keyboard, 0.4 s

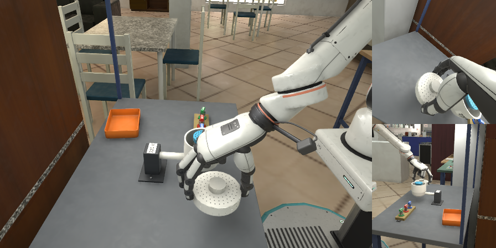R 84 455 418, 0 100 0, -100 0 0, 106, tips 21 2 177, 34 129 178, 9 130 178, -14 61 79, -31 59 72. Base. Camera 563, 1 55 84, 100 -3 0

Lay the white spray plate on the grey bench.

> d1 f60 s9 e2 x15
